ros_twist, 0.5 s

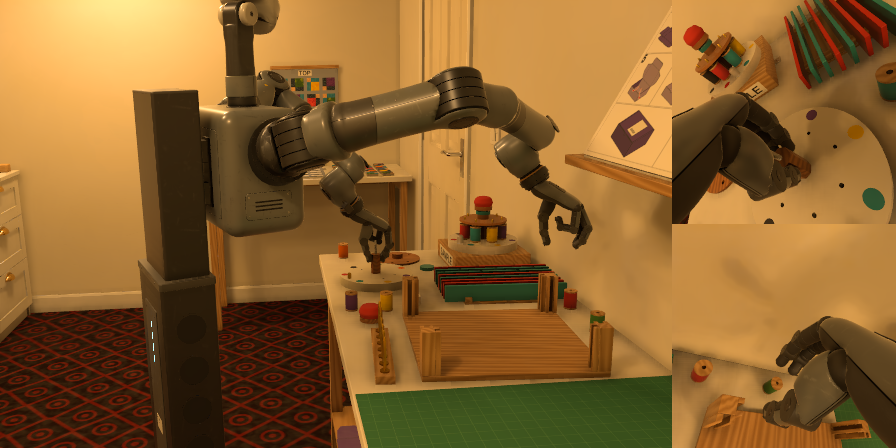R 658 -295 184, 0 0 -100, 70 -71 0, 44, tips 16 17 124, 26 77 125, 6 77 125, -13 40 67. L 453 159 69, -1 1 -100, -98 18 1, 17, tips 17 -29 123, 25 -62 124, 6 -62 124, -14 -42 56. Base. Camera -427 -1402 560, 43 88 -22, 90 -44 -2

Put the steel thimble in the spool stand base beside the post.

right_twist: {linear: {x: 0.000, y: 0.000, z: 0.000}, angular: {x: 0.00, y: 0.00, z: 0.00}}
right_gripper: {position: 0.044}
right_thumb: {thumb_x: 0.000, thumb_y: 0.000, thumb_z: 0.000}
right_index: {index_x: 0.000, index_y: 0.000, index_z: 0.000}
right_middle: {middle_x: 0.000, middle_y: 0.000, middle_z: 0.000}
right_ring: {ring_x: 0.000, ring_y: 0.000, ring_z: 0.000}
left_twist: {linear: {x: -0.003, y: -0.001, z: 0.000}, angular: {x: -0.02, y: 0.01, z: -0.55}}
left_gripper: {position: 0.002}
left_thumb: {thumb_x: -0.001, thumb_y: 0.003, thumb_z: 0.002}
left_index: {index_x: 0.000, index_y: 0.000, index_z: 0.000}
left_middle: {middle_x: 0.000, middle_y: 0.000, middle_z: 0.000}
left_ring: {ring_x: 0.000, ring_y: 0.000, ring_z: 0.000}
cmd_vel: {linear: {x: 0.000, y: 0.000}, angular: {z: 0.000}}
